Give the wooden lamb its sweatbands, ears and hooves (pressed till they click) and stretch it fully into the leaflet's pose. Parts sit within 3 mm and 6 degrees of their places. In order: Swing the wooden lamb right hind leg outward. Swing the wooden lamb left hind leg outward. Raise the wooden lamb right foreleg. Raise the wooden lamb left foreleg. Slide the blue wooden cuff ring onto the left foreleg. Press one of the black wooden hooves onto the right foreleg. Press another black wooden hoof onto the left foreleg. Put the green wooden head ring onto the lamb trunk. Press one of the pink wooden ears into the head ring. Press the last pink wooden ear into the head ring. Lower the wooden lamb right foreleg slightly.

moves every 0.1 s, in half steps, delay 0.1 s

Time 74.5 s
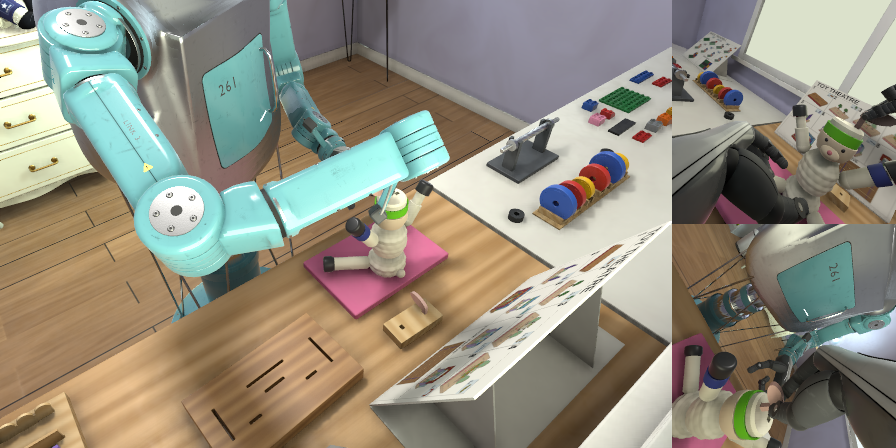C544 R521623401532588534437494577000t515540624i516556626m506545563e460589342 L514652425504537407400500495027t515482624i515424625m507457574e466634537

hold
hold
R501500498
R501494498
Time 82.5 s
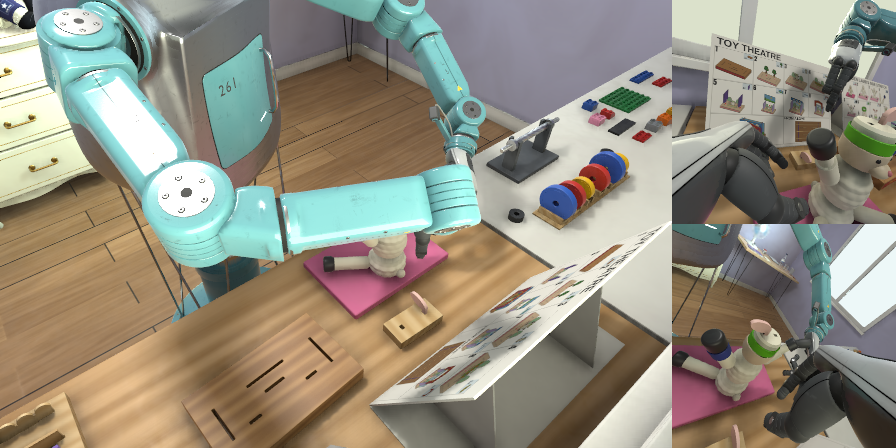C544 R535634378496600507531494595012t515528624i515565626m507544574e463584342 L546652418431557455445500584027t515482624i515424625m507457574e534589512

R513540485505532516500
R513540485505532516500
R511540485508534515500
R511542487510534514500
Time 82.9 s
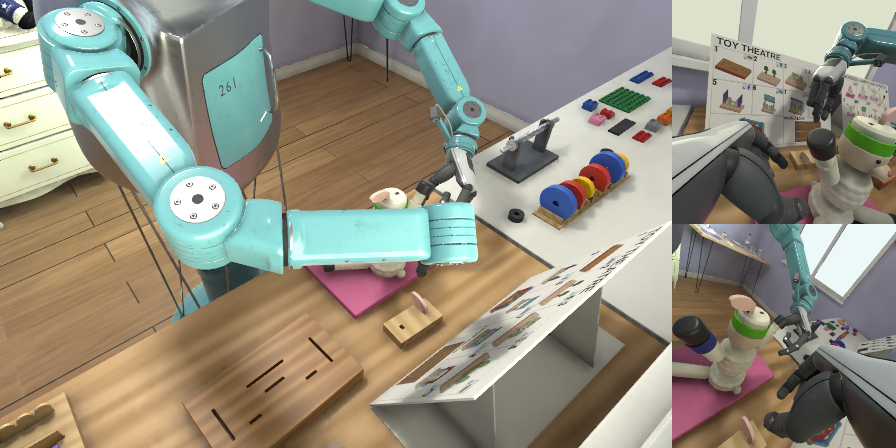C544 R538644375485598516557496582012t515528624i515565626m507544574e464589345 L546652418431557455445500584027t515482624i515424625m507457574e534589511

R511542487511534512500
R513542485511534512500
R512542483511534512500
R511540485511532512500
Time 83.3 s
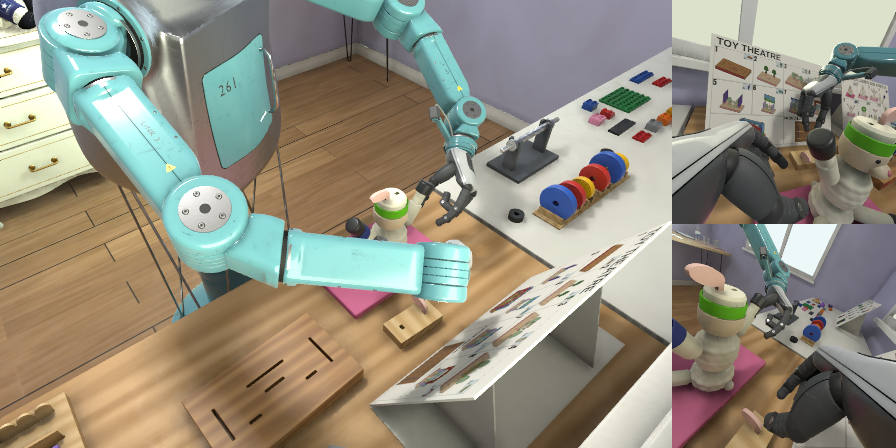C544 R540653373481594528576496565012t515528624i515565626m507544574e464594348 L546652418431557455445500584027t515482624i515424625m507457574e534589512

R508536488512530510500
R506530489508524509500
R504516493505514506500
hold
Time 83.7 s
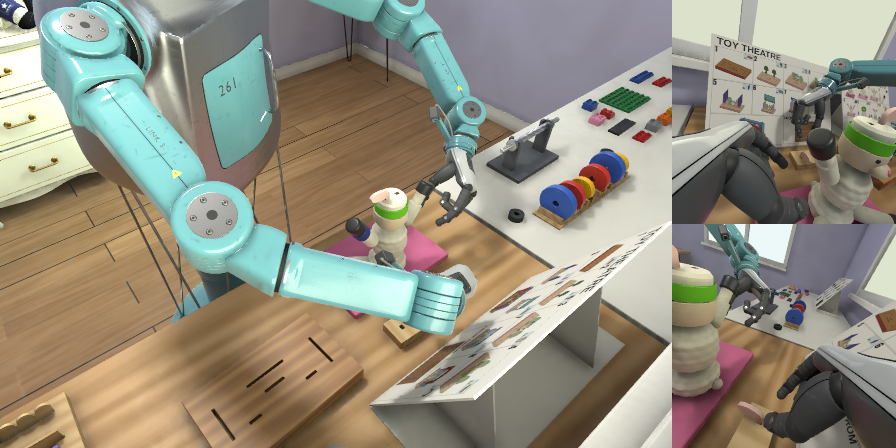C544 R541659371481591538586497550012t515528624i515565626m507544574e464597350 L546652418431557455445500584027t515482624i515424625m507457574e534589512

hold
hold
R496516505t500503500i500497500
R494530513t500504499i500496499
R493538517t500502500i500498500e499512508
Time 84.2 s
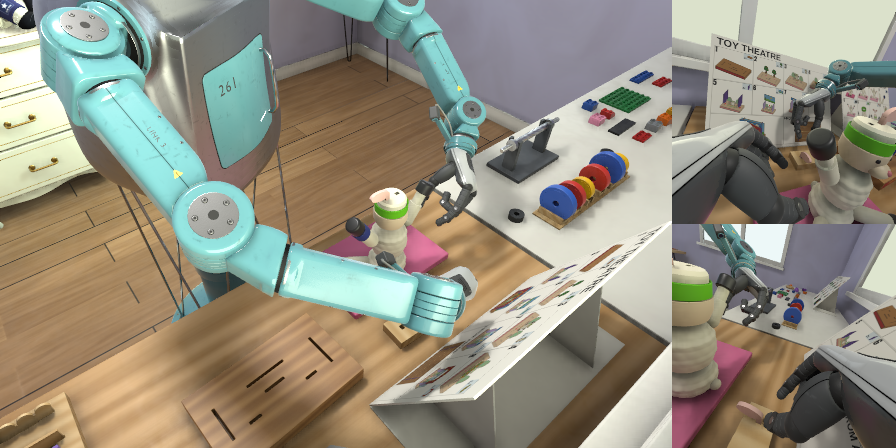C544 R541660371481591538587497550011t515529624i515565626m507544574e464597350 L546652418431557455445500584027t515482624i515424625m507457574e534589512

R493536517t500503499i500496499
R493534515t500506498i501493498m500500498
R494528513t500500501i500501500m500500501
R498516508t500498501i500503501
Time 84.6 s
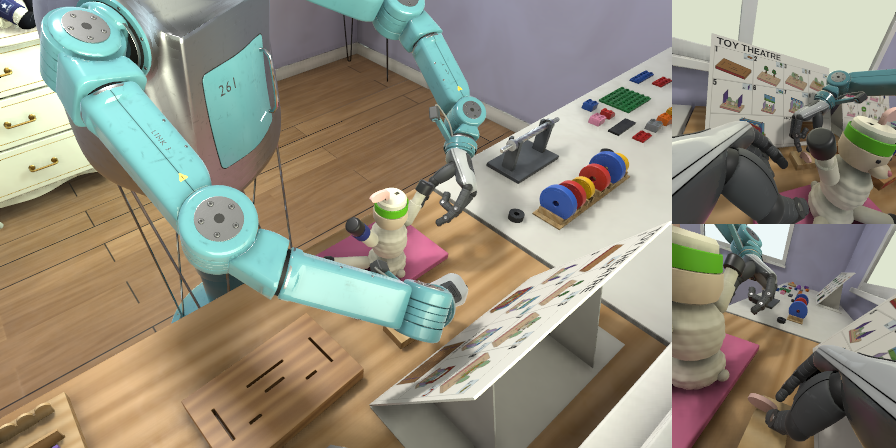C544 R539669375481591538586498550002t515534623i516558624m507544573e464601353 L546652418431557455445500584027t515482624i515424625m507457574e534589512

hold
hold
Rt500503500i500498500
Rt500505500i500495500
Rt500505500i500495500
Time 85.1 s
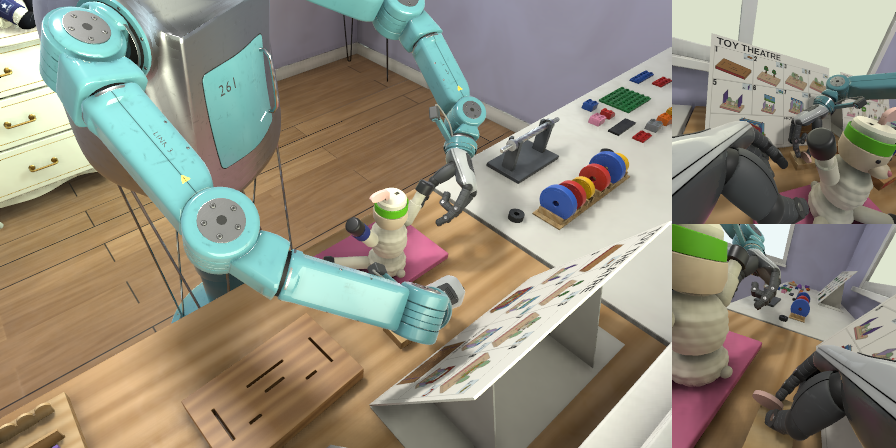C544 R539670375481591538586497550005t515533624i516561626m507544575e464602353 L546652418431557455445500584027t515482624i515424625m507457574e534589512

Rt500505500i500495500
Rt500505500i501494500
Rt500505500i501494500
Rt500502499i500497499
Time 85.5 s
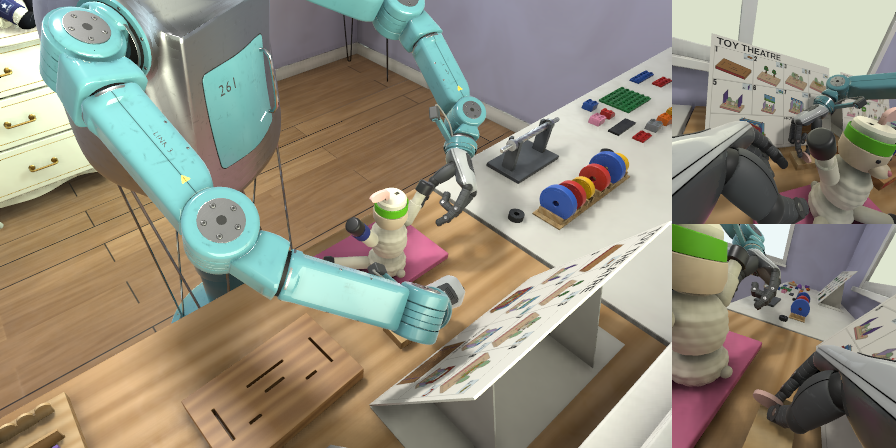C544 R539670375481591538586497550000t515538625i516556626m507544575e464601353 L546652418431557455445500584027t515482624i515424625m507457574e534589512

Rt500506498i501493497m500500498
Rt501510496i502489495m500500497
Rt502514495m500500497
Rt502516495i502490496m500500497
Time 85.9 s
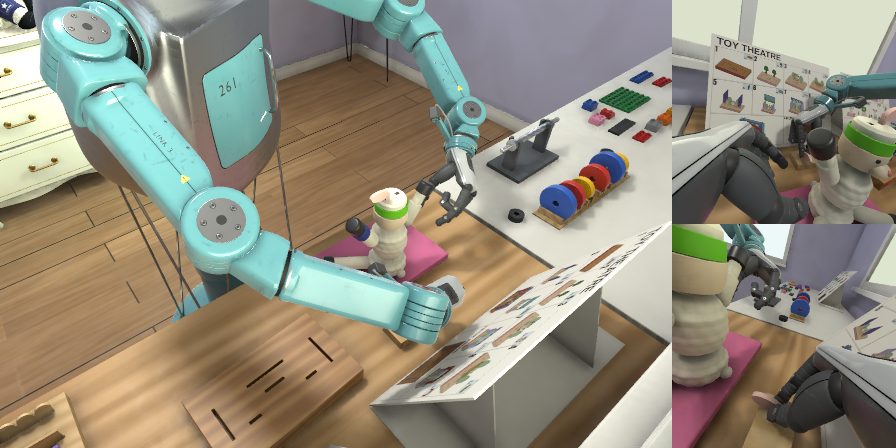C544 R539670375481591538586497550000t515537625i516553626m507544572e464602353 L546652418431557455445500584027t515482624i515424625m507457574e534589512

Ri502487495m500500497
Ri502485495m500500497
hold
Rm500500497
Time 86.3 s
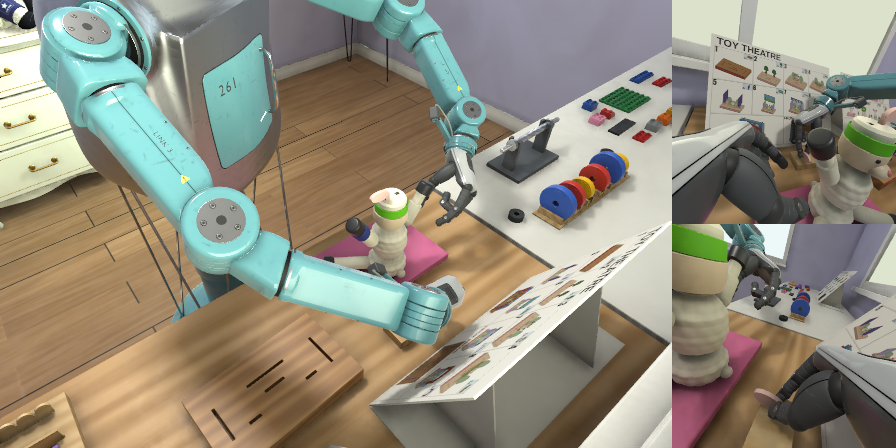C544 R539670375481591538586497550000t515539624i516555626m507544569e464602353 L546652418431557455445500584027t515482624i515424625m507457574e534589512

R500498500
R500488500
R500474500m500500497
R500466500
